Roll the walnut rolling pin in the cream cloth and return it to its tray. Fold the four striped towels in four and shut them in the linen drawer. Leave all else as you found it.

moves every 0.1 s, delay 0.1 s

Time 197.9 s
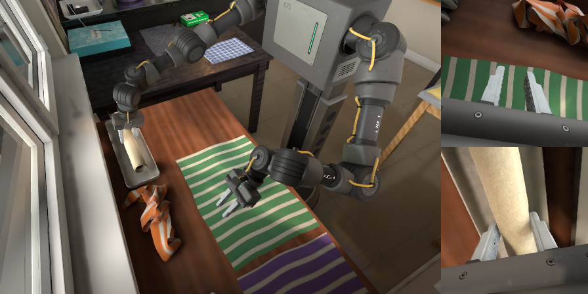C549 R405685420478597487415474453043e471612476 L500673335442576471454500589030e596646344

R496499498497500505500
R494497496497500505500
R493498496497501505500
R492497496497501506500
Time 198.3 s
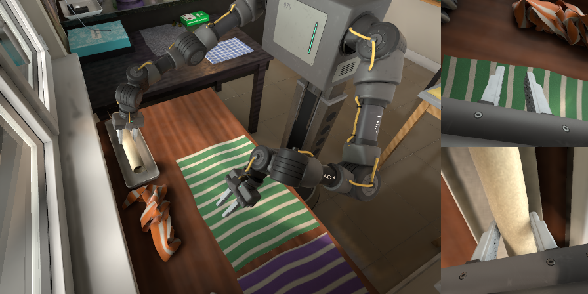C549 R403685418471594484417467455043e471616479 L500673335443576471454500589030e596646344

R495498497497500506500
R497499498498500505500
R499500499
R500503501
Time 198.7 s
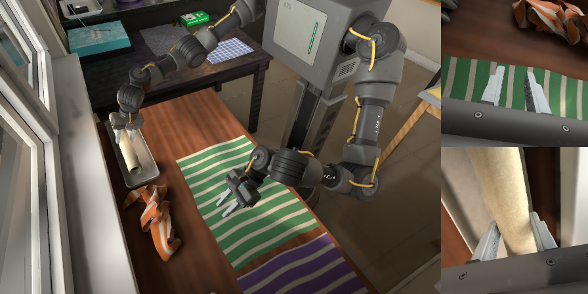C549 R401684417465592481420460456043e472620481 L500673335443576471454500589030e596646344

R502505501
R503506502500500499500
R503507502
R503506502500500499500
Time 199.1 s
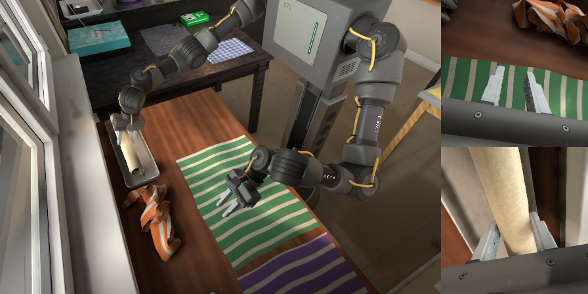C549 R402687418465592481419460456043e472622481 L500673335442576471454500589030e596646344

R504505502501500499500
R505504502501500498500
R506503503501500497500
R506503503501500497500
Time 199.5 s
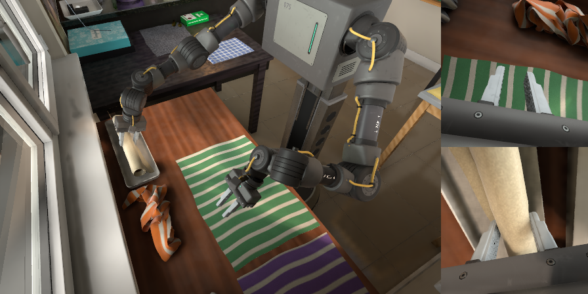C549 R403689419467593482418463456043e472622481 L501673335442576471454500589030e596646344

R506503503502500497500
R506503503502500497500
R506502503502500497500
R505502503501500497500
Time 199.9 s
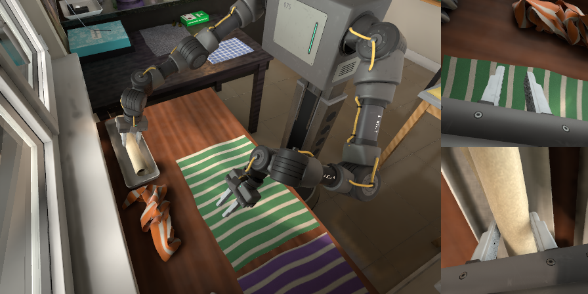C549 R405691420471595485417467455043e472621481 L500673335442576471454500589030e596646344

R504501502501500498500
R503501501501500498500
hold
hold
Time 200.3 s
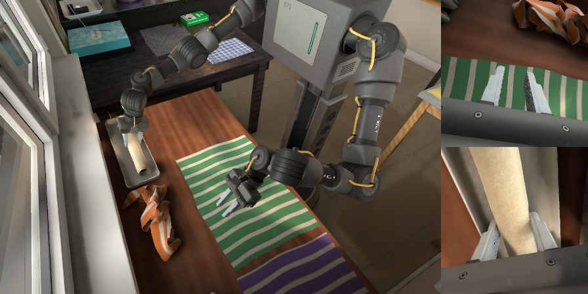C549 R407692420474596486416471454043e472621480 L500673335442576471454500589030e596646344

R500499501
hold
hold
hold
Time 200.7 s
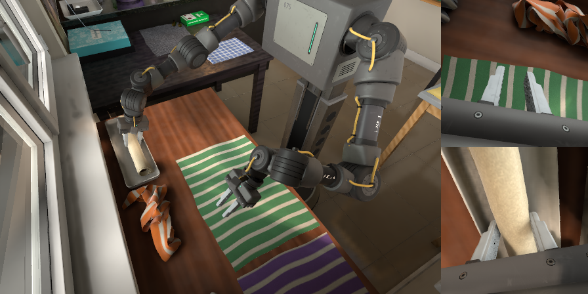C549 R407691421474596486416471454043e472620480 L500673335442576471454500589030e596646344

R500500500
R500501501
R501502501
R501502501
R501503501
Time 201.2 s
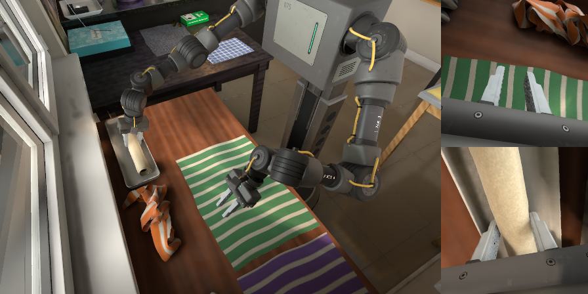C549 R407692421474596486416471454043e472620480 L501673335442576471454500589030e596646344

R500503501
R501503501
R500499500
hold
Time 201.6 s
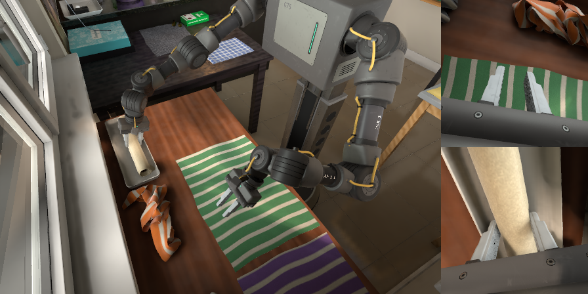C549 R407693421474596486416471454043e473621480 L501673335442576471454500589030e596646344

hold
hold
hold
hold
hold
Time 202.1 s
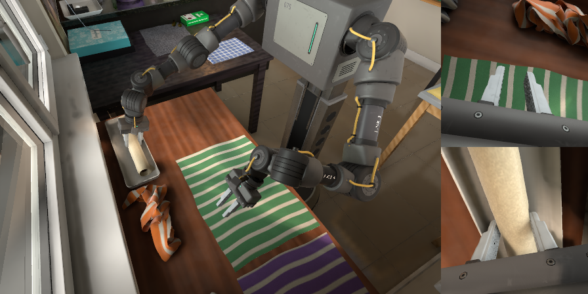C549 R407693421474596486416471454043e472620480 L501673335442576471454500589030e596646344

hold
R500500500500500500506
hold
R500500500500499500513
hold
R499500500
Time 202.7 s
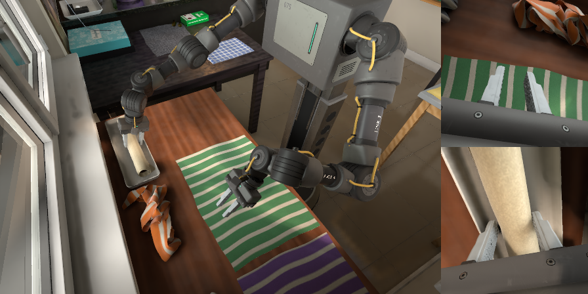C549 R407693421474596486416471454056e472620479 L501673335442576471454500589030e596646344

hold
hold
hold
R501498501
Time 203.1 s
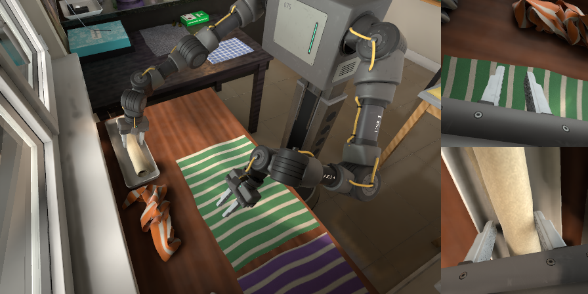C549 R407693421475596486416471454056e472620479 L501673335442576471454500589030e596646344

R502496501
R502492502
R504487502
R504484503
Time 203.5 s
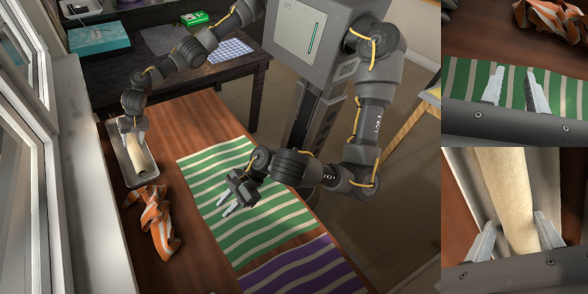C549 R407691421474596486416471454056e472621481 L501673335442576471454500589030e596646344

R505484503
R504486503
R504489502
R502493501
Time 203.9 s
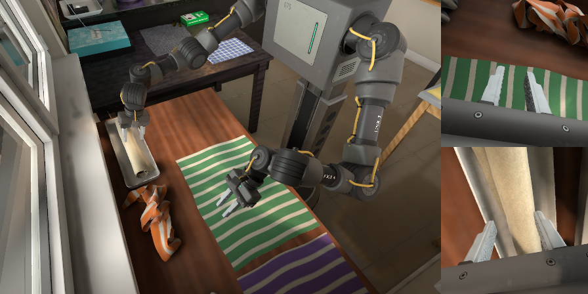C549 R409685422474596486416471454056e472624484 L501673335442576471454500589030e596646344

hold
R500499500
hold
hold
L500499500
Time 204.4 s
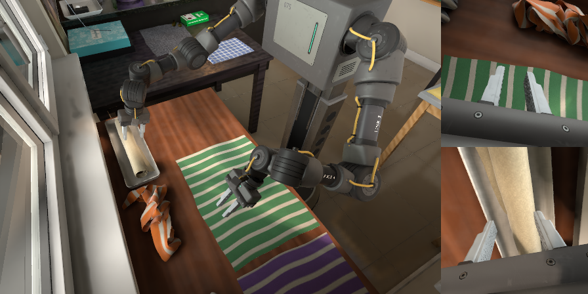C549 R409683422475596486416471454056e472624484 L501673335442576471454500589030e596646344

R500496500e501498501 L500496500e500496500
R500489500e501491501 L500489500e500489500
R500481500e500483501 L500481500e500481500
R501474500e499478501 L501474501e498476499
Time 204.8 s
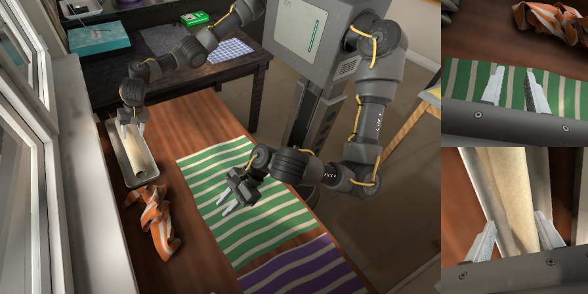C549 R409680422475596486416471454056e472622484 L500670335443576471454500589030e596644344

R501472500e499477501 L501472501e497475498
R500475500e499477501 L500475500e498476499
R500477500e500478501 L500477500e499477500
R500477500e500478501 L500478500e499477500
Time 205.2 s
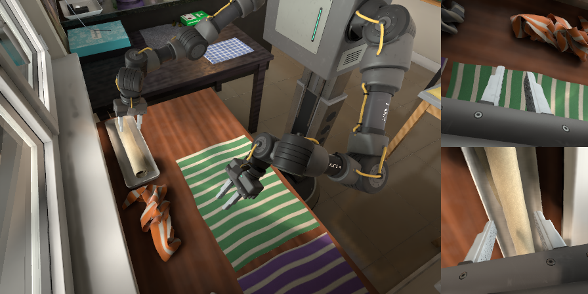C549 R410671422474596486416471454056e472613484 L501660335442576470454500589030e595634344

R500477500e500478501 L500477500e500478500
R500480501e500478501 L500480500e501479501
R500478501e500477501 L500478501e500478501
R500479500e500478501 L500479501e501478501
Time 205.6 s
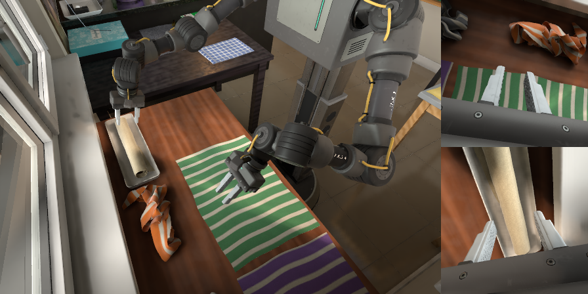C549 R409661422475596486416471454056e472604484 L501651335442576471454500589030e595625344

R500484500e500480501 L500484500e504481502
Re500488501 L501492500e504490502
R500498500 L501498500
R500500500
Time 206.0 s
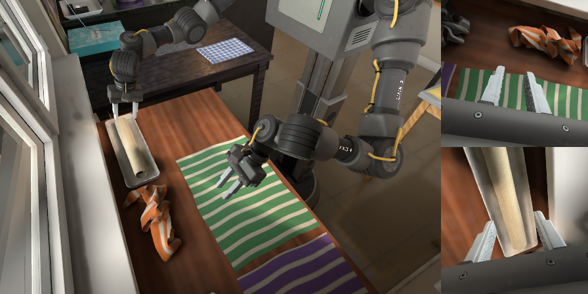C549 R410656422474596486416471454056e472597484 L501645335443576471454500589030e596618344

hold
hold
L500499500
R501499500499502500500
